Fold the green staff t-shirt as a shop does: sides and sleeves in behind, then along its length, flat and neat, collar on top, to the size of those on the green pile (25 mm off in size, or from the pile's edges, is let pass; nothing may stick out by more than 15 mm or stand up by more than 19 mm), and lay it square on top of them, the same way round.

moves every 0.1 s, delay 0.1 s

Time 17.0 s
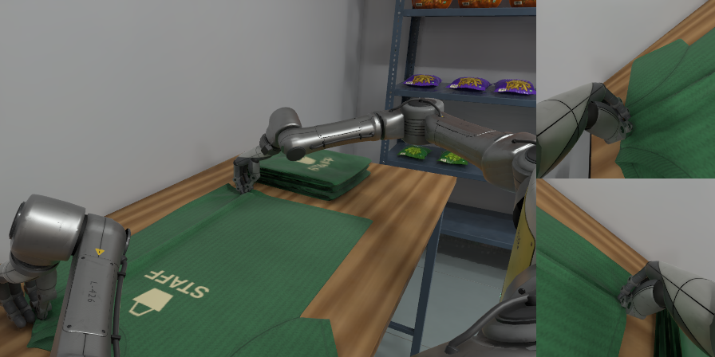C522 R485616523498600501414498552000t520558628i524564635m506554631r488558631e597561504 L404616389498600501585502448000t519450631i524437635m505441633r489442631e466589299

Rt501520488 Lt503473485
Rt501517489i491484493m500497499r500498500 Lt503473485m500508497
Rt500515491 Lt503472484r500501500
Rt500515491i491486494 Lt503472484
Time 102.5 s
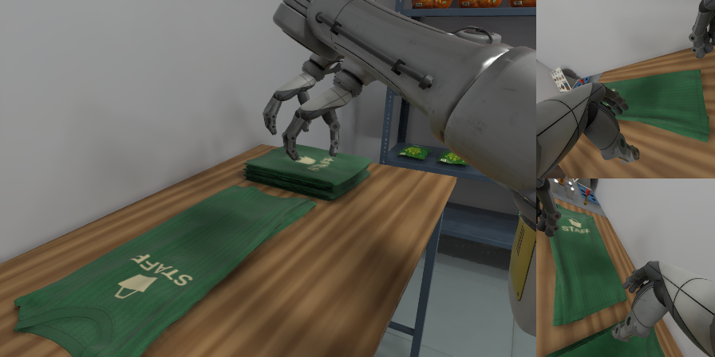C522 R514570521500600500402500481074t511506634i525596636m507596635r489597631e623520506 L524570469500600500598500519074t511494634i525404635m507403635r488403632e518498393

hold
hold
B500498503
B499494510
B498486521
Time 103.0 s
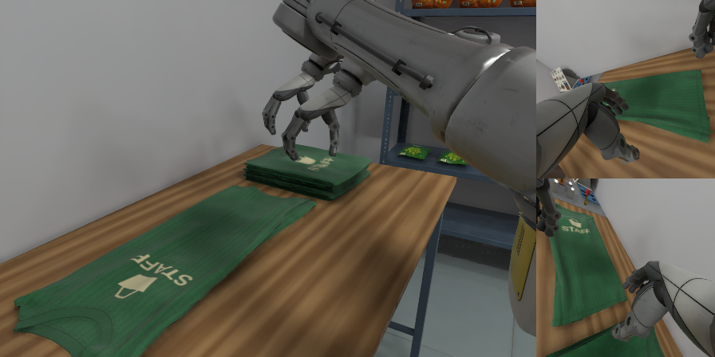C522 R513570521500600500402500481074t511506634i525596636m507596635r489597631e623520506 L523570469500600500598500519074t511494634i525404635m507403635r488403632e517498393

B497478532
B496471543
B495465552
B495460561
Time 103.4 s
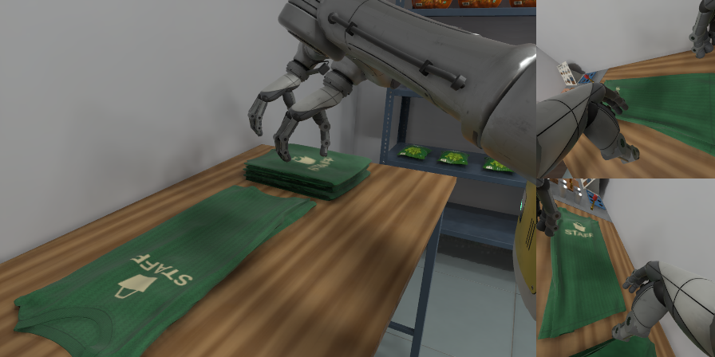C522 R502570518500600500404500471074t511506634i525596636m507596635r489597631e614520513 L518570468500600500596500529074t511494634i525404635m507403635r488403632e519498391

B495455569
B495451575
B495448579
B495445582
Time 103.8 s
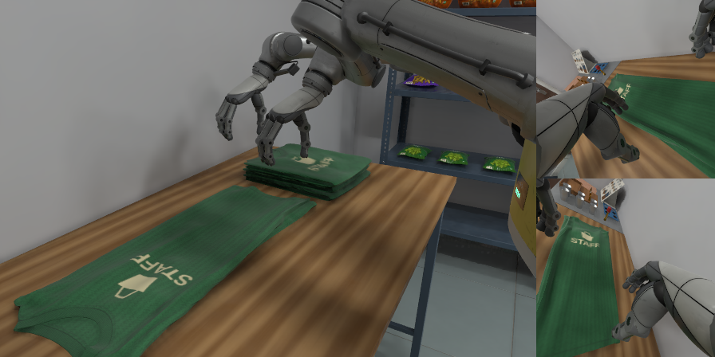C522 R481570509500600500412500452074t511506634i525596636m507596635r489597631e593520526 L507570462500600500588500548074t511494634i525404635m507403635r488403632e524498388

B495445582
L501499498 B495445582
B495447579
B495450576
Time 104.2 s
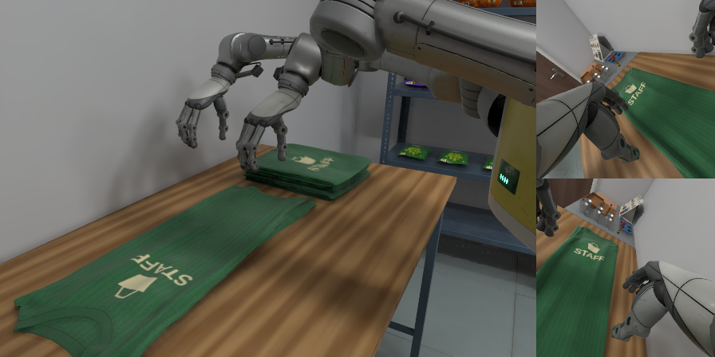C522 R460570494500600500426500433074t511506634i525596636m507596635r489597631e564520536 L496570454500600500574500567074t511494634i525403635m507403635r488403632e529498386

B495454570
B495459563
B496464554
B496471544
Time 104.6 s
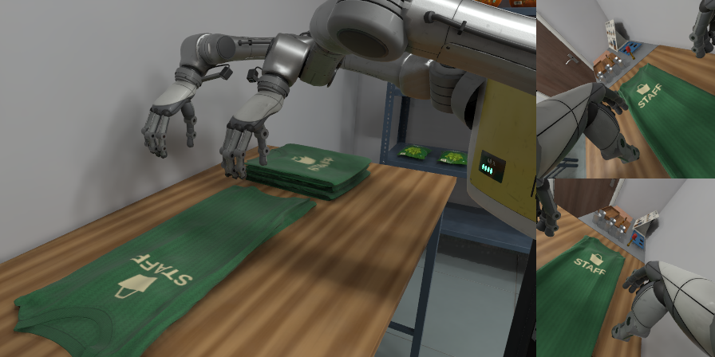C522 R445570477500600500441500419074t511506634i525596636m507596635r489597631e538520539 L488570445500600500559500581074t511494634i525403635m507403635r488403632e535498385

B497478534
B498485523
B499492512
hold
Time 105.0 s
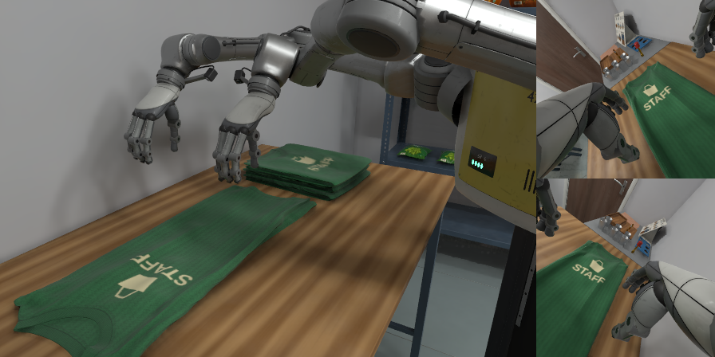C522 R439570469500600500448500415074t511506634i525596636m507596635r489597631e524520539 L485570441500600500552500585074t511494634i525403635m507403635r488403632e537498385

hold
hold
hold
L499500496
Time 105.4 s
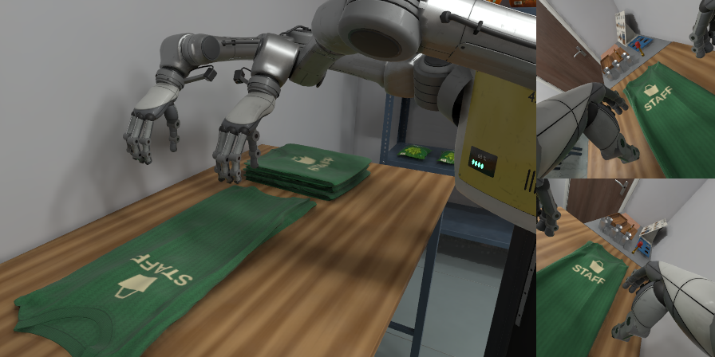C522 R439570468500600500448500414074t511506634i525596636m507596635r489597631e524520539 L485570441500600500552500586074t511494634i525403635m507403635r488403632e538498385

L497502491t500498500i500502500m500501500r500501500
L495504485t500492500i500505500m500503500
L493506481499500501500t500498500i500502500r500502500
L491508478t500497500i500503500
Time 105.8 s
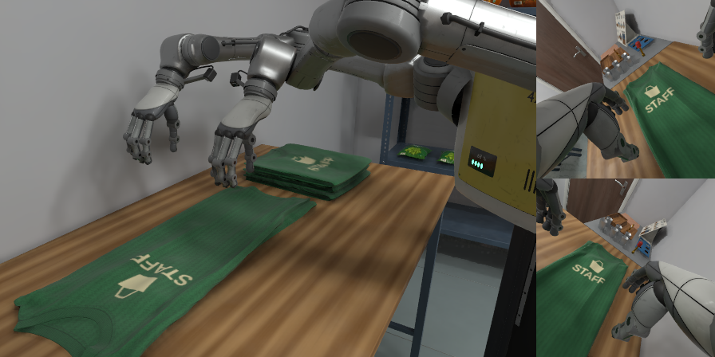C522 R439570468500600500448500414074t511506634i525596636m507596635r489597631e524520539 L483571437500600500552500586068t512490634i525407635m507405635r488404632e537498382

L489509477t500501500i500501500m500501500
L489511476m500501500r500502500
L490512477499500501500i500501500m500502500r500501500
L491513478t500498500i500502500m500501500r500503500
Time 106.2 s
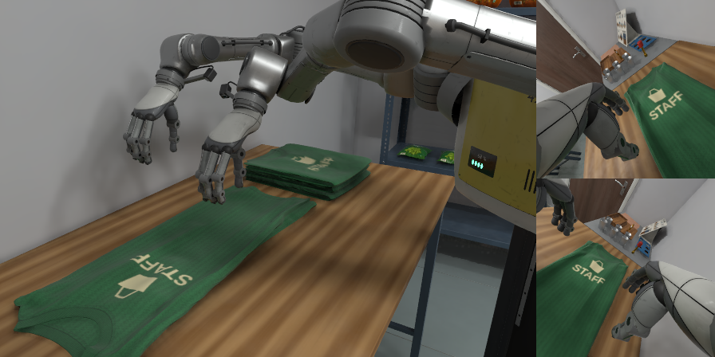C522 R439570468500600500448500414074t511506634i525596636m507596635r489597631e524520539 L478576427499600499552501586066t512490634i525408635m507407635r488406632e535500376

L491513479t500493500i500505500m500502500r500503500
L491514480t500499500i500501500m500502500
L492515481499501500500t500497500i500503500m500503500r500503500
L493516483t500501500i500499500e498508494
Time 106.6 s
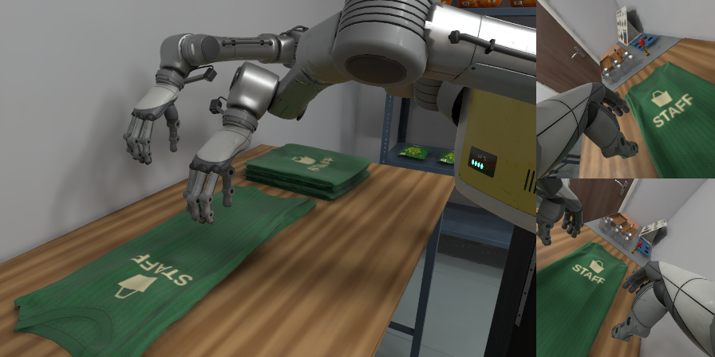C522 R439570468500600500448500414074t511506634i525596636m507596635r489597631e524520539 L473582419499600498552502585060t512487634i525411635m507409635r488409632e533504370

L494516484i500501500e497510495
L494516485500500501500t500499500i500502500r500502500e497512494
L494517485t500494499i500505500m500502500r500502500
L495517486t500498500i500501500m500503500
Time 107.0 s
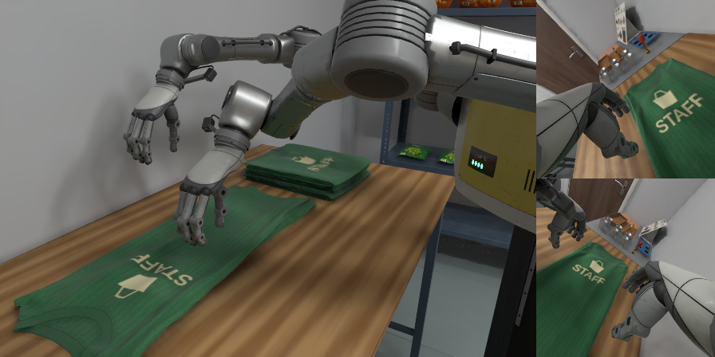C522 R439570468500600500448500414074t511506634i525596636m507596635r489597631e524520539 L470589412499600497553503585058t513486634i525413635m507411635r488411632e532507366

L496518487t500496500i500503500r500503500
L496520488t500501500i499500500r500501500
L496521489t500498500i500501500r500503500
L497523490t500493499i500504499m500503499
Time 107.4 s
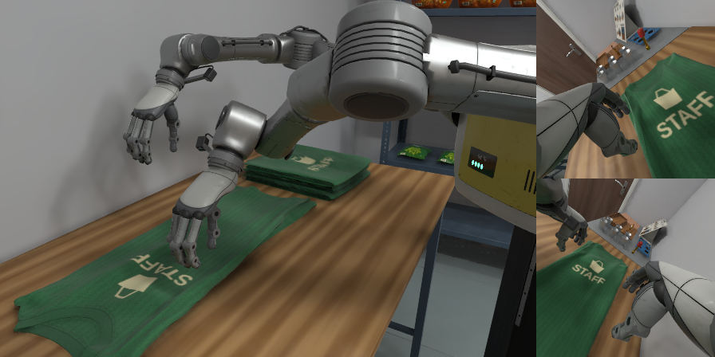C522 R439570468500600500448500414074t511506634i525596636m507596635r489597631e524520539 L468598407499600497553503585052t513483634i524415635m507413635r488414632e531513363

L498524491t500499500i500501500m500503500
L499524494t500497500i500502500m500502500e498517503
L500524496t499503500i500499500
L500521498i500499500
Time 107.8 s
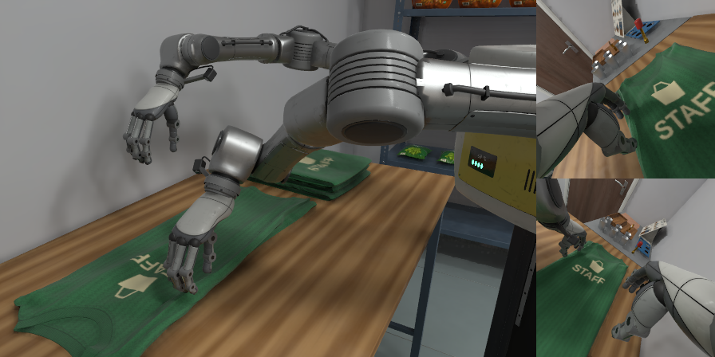C522 R439570468500600500448500414074t511506634i525596636m507596635r489597631e524520539 L466608404499600497553503585046t514479634i525418635m507416635r488416632e530519362

L502520499
L501514499
L501510499
L502505499
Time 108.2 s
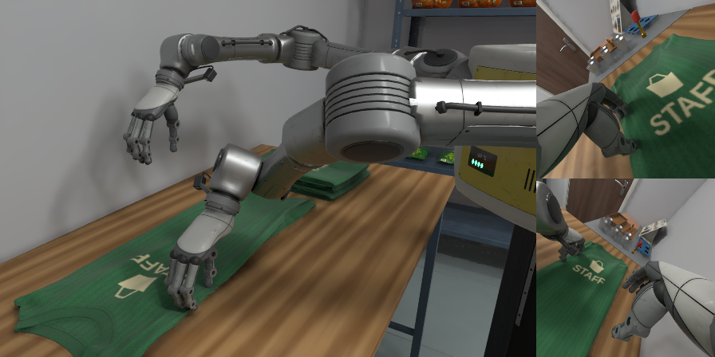C522 R439570468500600500448500414074t511506634i525596636m507596635r489597631e524519539 L466615404499600497553503585049t513482634i525417635m507416635r488416632e530525363

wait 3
Lt500502501
hold
hold
L502498499
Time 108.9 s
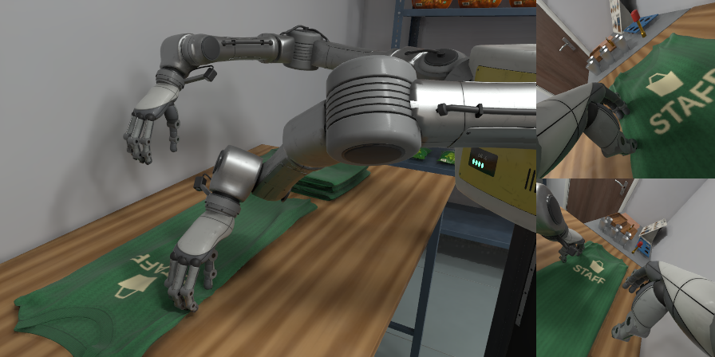C522 R440570468500600500448500414074t511506634i525596636m507596635r489597631e524520539 L466616404498600498553503585049t513481634i525416635m507416635r488416632e530526363

L502494499
L502487500i501500501
L502480501t500502500e501487502
L502478501t500501500i500501500
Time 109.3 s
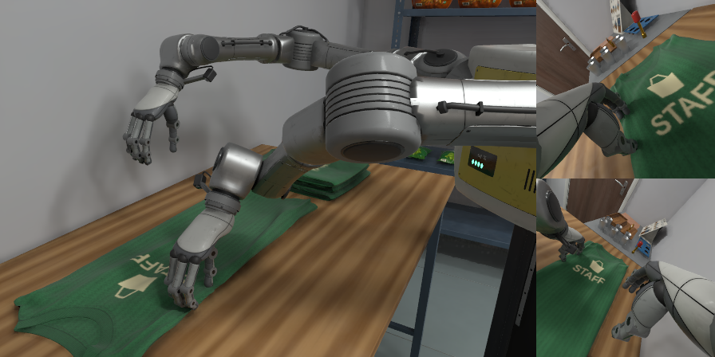C522 R439570468500600500448500414074t511506634i525596636m507596635r489597631e524520539 L466613404499600497553503585050t513482634i525416635m507416635r488416632e530524363

L503479502t500499499i499500499
L505481506
L507482510t500499500
L510484515
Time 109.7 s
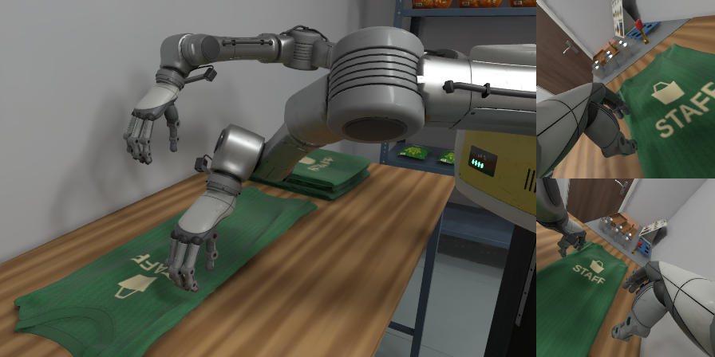C522 R439570468500600500448500414074t511506634i525596636m507596635r489597631e524519539 L467605406498600497553503585049t513482634i525417635m507416635r488416632e530518363

L513486519
L514489522
L514492522
L512495517e501499517
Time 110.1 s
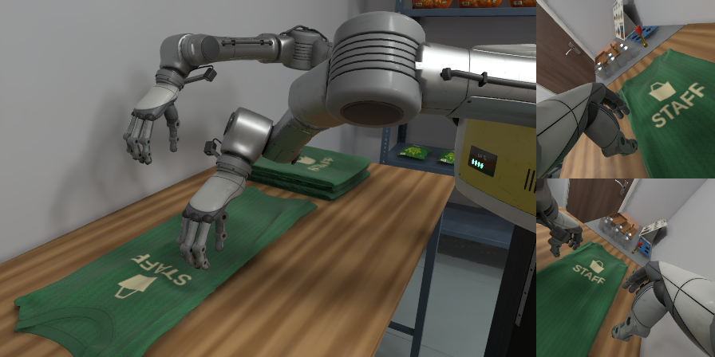C522 R439570468500600500448500414074t511506634i525596636m507596635r489597631e524519539 L471600413498600497553503585050t513482634i524416635m507416635r488416632e531515367

L509497512
L506498507
L503499502
hold
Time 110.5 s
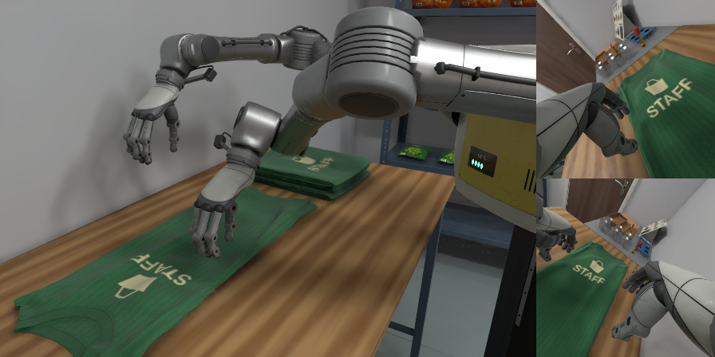C522 R439570468500600500448500414074t511506634i525596636m507596635r489597631e524520539 L475598419498600497553503585050t513482634i524416635m507416635r488416632e531514371

hold
R507499501 L500499498
R513500503 L499498496
R519500506t500501500i500499500m500499500 L499498494
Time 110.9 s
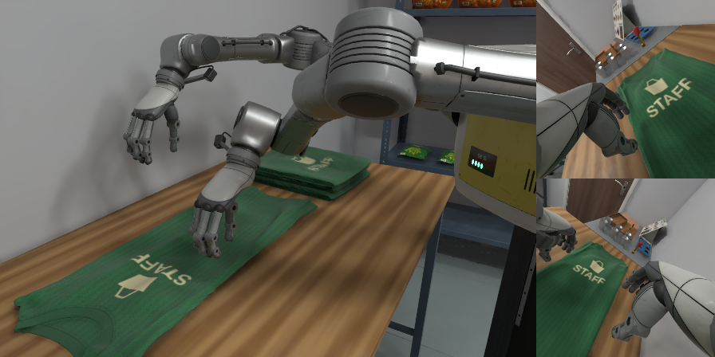C522 R440570468500600500448500414074t511506634i525596636m507596635r489597631e524519540 L475599419498600497553503585050t513482634i524416635m507416635r488416632e531514371

R524501507499500500500t500506500i500496500m500498500 L498498492
R530503509t500498500i500501500m499500500 L496498490
R533505510499500500500t500503500i500498500m500498500r500499500 L495497488
R534506510t500498500i500501500m500501500 L494497487
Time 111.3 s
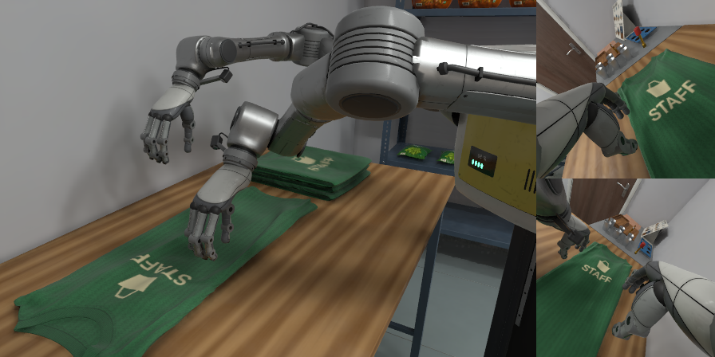C522 R449571471499600500448499414070t512509634i525594636m507595635r489597631e532517546 L473598416499600497553503585050t513482634i524416635m507416635r488416632e531514369

R533507510499500500500t500498500m500501500 L494498487
R532508509t500498500m500501500 L494498487
R532509509499501500500 L494498486
R532510509 L493498485
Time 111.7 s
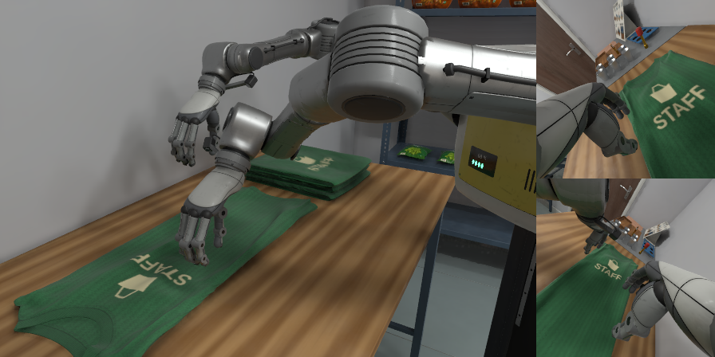C522 R463574476499600498448498415073t511506634i525595636m507596635r489596631e543513553 L470598411499600497553503585050t513482634i524416635m507416635r488416632e531514365

R532510508t500498499m500499500 L493499485500501501500
R531511508500500500500 L493499485
R530512507499501500500t500504500i500497500m500498500 L493499485
R530513507t500502500i500500499m500499500 L493499484500501500500e500499495
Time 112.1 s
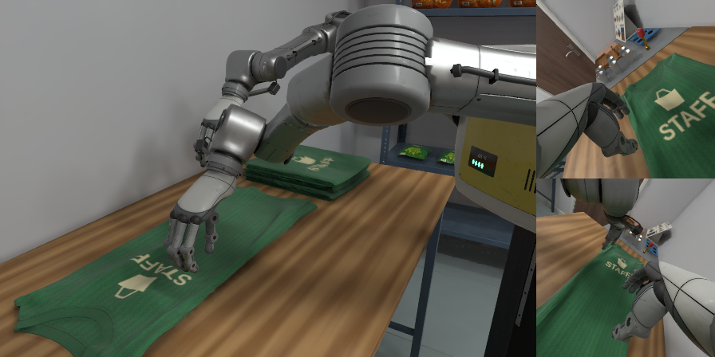C522 R475579480498600498447497415074t511505634i525595636m507595635r489596631e554509558 L467597405498600497553504585050t513482634i524416635m507416635r488416632e531514361

R528512507i500501500m500501500 L493499486e500500496
R519507504m500501500 L496498491
hold
R501500499
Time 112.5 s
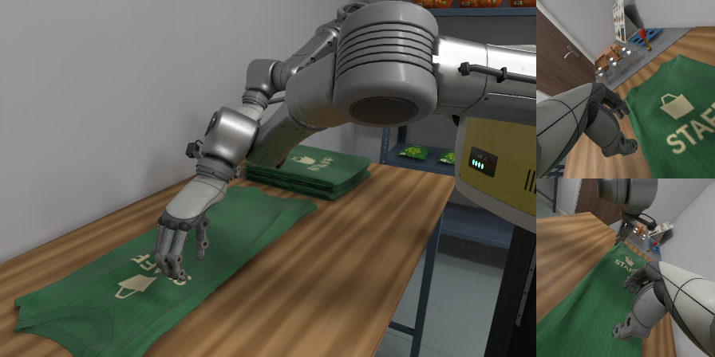C522 R486584482498600497446496416072t511507634i525595635m507595635r489596631e562504560 L464597400498600497554503584050t513482634i524416635m507416635r488416632e531513358

hold
Re497505501 L501499499
hold
Re499507502
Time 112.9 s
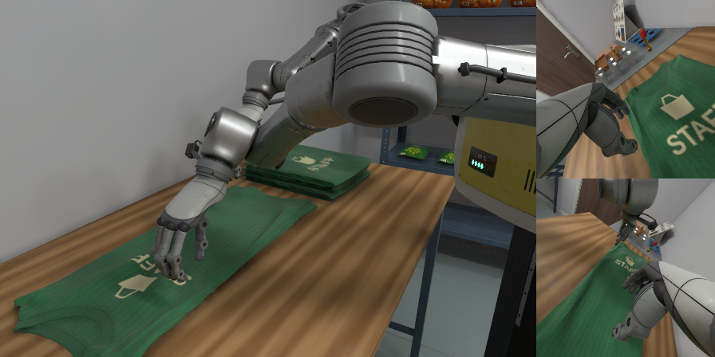C522 R486584482498600497447497416072t511507634i525595636m507595635r489596631e562505560 L463597400498600497554503584050t513482634i524416635m507416635r488416632e531513358

hold
R502500500e499509502
Re500510503
Re500513504
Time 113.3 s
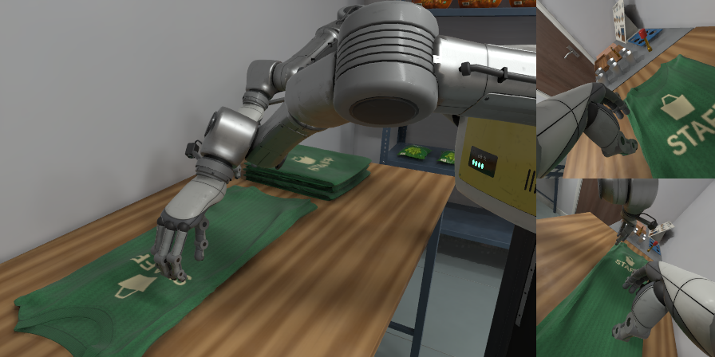C522 R486584482498600497447497416072t511507634i525595636m507595635r489596631e562506560 L463597400498600497554504584050t513482634i524416635m507416635r488416632e531513358

Re500516505
Re500521506
Re501529508
Re501539509
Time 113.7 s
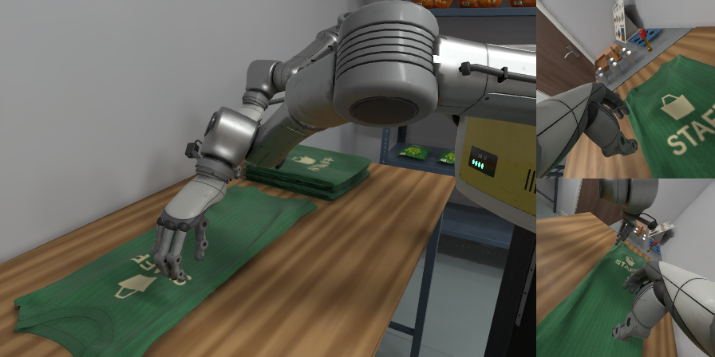C522 R486584482499600497447497416072t511507634i525595636m507595635r489596631e562510561 L464597400498600497554504584050t513482634i524416635m507416635r488416632e531513358

R506501501i500499500r500499500e505537509 L500499497
R517507504500501500500e513521508 L497499491
R526512505e519513508 L494498486
R529513506500501501500 L492498484500501500500
